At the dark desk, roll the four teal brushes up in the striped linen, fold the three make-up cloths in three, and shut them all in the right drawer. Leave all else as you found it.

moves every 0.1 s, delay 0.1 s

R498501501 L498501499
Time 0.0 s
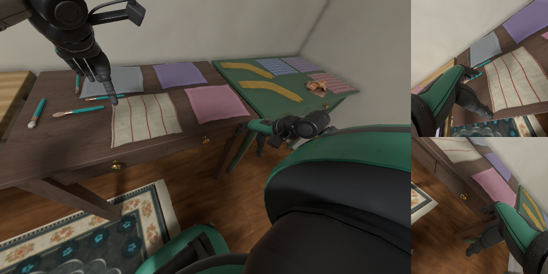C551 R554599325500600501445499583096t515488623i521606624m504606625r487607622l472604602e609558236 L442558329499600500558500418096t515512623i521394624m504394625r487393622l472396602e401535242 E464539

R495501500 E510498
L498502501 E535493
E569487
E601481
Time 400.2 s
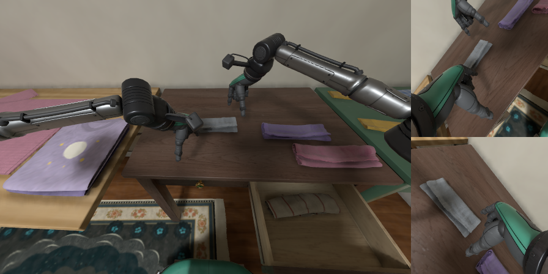C547 R524579359499598479467519593069t515488623i515601625m506543574r490540566l479539559e582536279 L484584318499600491458492410072t515512623i515394624m506456574r490460566l479461560e387536269 E503532

hold
hold
R499500498 L499501498
R499500498
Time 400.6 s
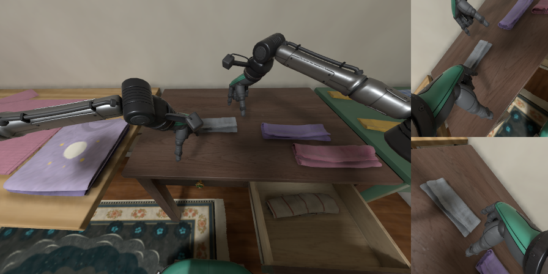C547 R524579359499598479467519593069t515488623i515601625m506543574r490540566l479539559e582536279 L484583318499600491458492410072t515512623i515394624m506456574r490460566l479461560e387536270 E503532

hold
hold
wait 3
R499502500t500509501i500496500 L497502507t500490502i500505502
R499504502t500515501i500490500 L495503515499500500500t500484502i500510502
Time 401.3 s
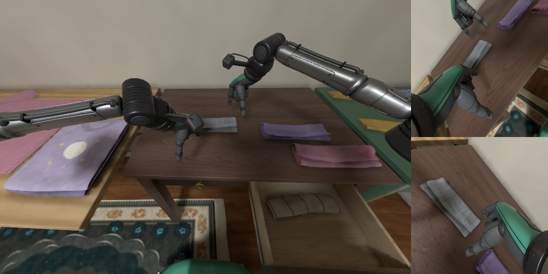C547 R524579359499598479467519593069t515488623i515601625m506543574r490540566l479539559e582536279 L484583318499600491458492410072t515512623i515394624m506456574r490460566l479461560e387536270 E503532

R498507504t500515501i500491500 L494505525498500500500t500484501i500511501
R498509506t500513500i500494499 L493506532497500500500t500488500i500512500
R498510507499500500500t500513500i500493499 L493507537497500500500t500490500i500511500
R498510507t500514500i500490500 L493507539497500500500t500488500i500512500
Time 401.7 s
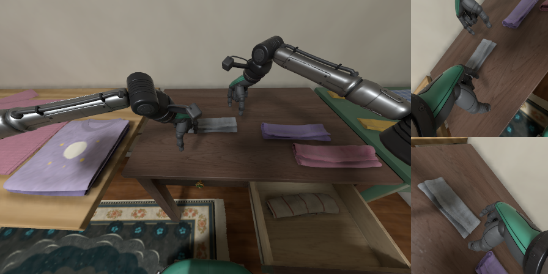C547 R524581361499598479467519593047t515504624i515590626m506543574r490540566l479539559e581537280 L482585327499599489458489410048t515495625i515407625m506456574r490460566l479461560e389537272 E503532

R498510507t500512500i500489500 L493507540497500500500t500486500i500512500e533500525
R498510507499500500500t500509500i500488500 L493507541497499500500i500511500e535499525
R498510507t500499500i500499500 L492507541497499500500t500502500i500501500e538500525
R498510507t500504499i500495499m500500499r500500499l500500499 L492508540497500500500t500497499i500505499m500500499r500500499l500499498e540502525
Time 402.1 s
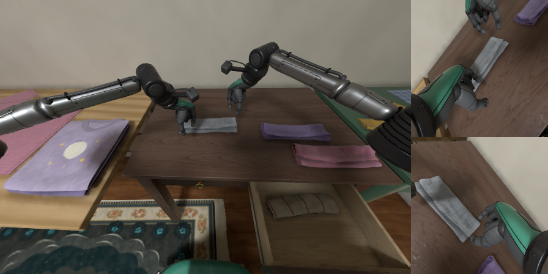C547 R524585365499597478467521592026t515519624i515578626m506543574r490540566l479539559e577538281 L480587343499599484458485410026t515480625i515422626m506456574r490460566l479461560e395538277 E503532

R498509507t500501500i500496500m499500500r500501500l500500501 L493507540497500500500t500501500i500503500m500501500r499500500l500500499e543502524
R498510507499499500500t500503500l500500501 L493507539497500500500t500496500i500505500r499500500e547502524
R498508507i500498500l500500501 L494507536498499500500t500501500i499500500m500500501r500500501e549501522
R498507505t500507499i500494499m500500499r500500498l500500498 L494507530498499500500t500494499i500505499m500499499r500500499
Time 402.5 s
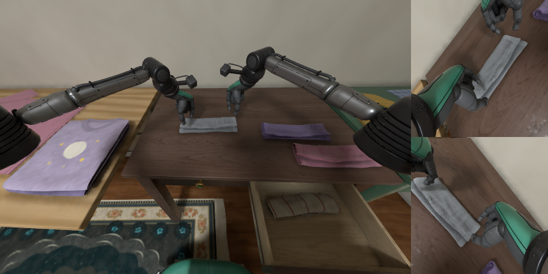C547 R523589368499597477467522592022t515521624i515573626m506543574r490541566l479539560e573539283 L477590360499598478458480411024t515480624i515426625m506457574r490460566l478461559e405539283 E503532

R498505503t500501500i500498500m501500500r500499500l500500499 L495505522t500498500i500502500m500499500r501500500
R499504501t500504499i500494499m501500499r500500499 L496503515499500500500t500498500i500503500
R499502499t500497500i499502500m500500501r500500501 L497502507t500494499i500506499m500500499r500499498l501499499
R499501498 Lt500499500i500501500m500500501r499500500l501500500
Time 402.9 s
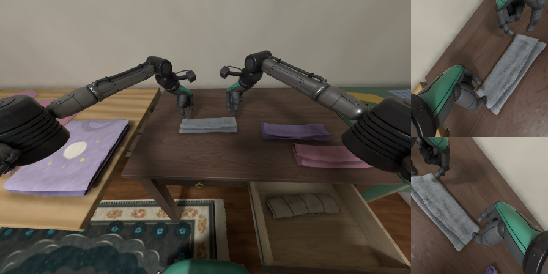C547 R523591371499597476466522591017t515525624i516569625m506543573r490540565l478539559e569540284 L476592370499597475459477412020t515477624i515428625m506456574r490460566l478461559e415540287 E503532

Rt500497501 Lt500502500i500499500r500500501
Ll500500501
hold
hold
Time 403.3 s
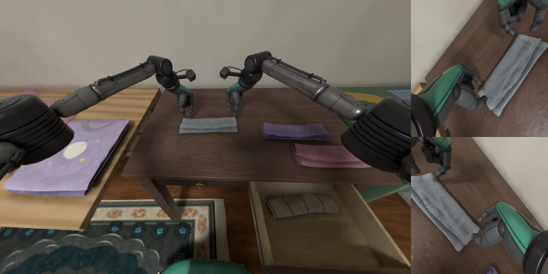C547 R523592371499597476466522592020t515522624i515571625m506543574r490540566l478539559e569540284 L476592371499597475459477412020t515477624i515429625m506456574r490460566l479461559e416540288 E503532

hold
R499499496 L498500496
R499499494 L498500495
hold
hold
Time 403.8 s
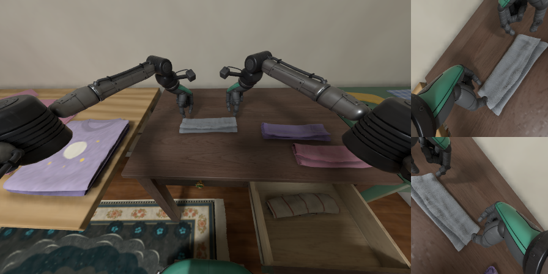C547 R523591370498597476466522592020t515522625i515571625m506543574r490540566l478539559e570540283 L476592371499597475459477412021t515478624i515429625m506456574r490460566l479461560e415540287 E503532

L499501498
R498500498
hold
R497500498 L500501499
R494501500 L502503501501500499500
R491503502501500499500 L504505503
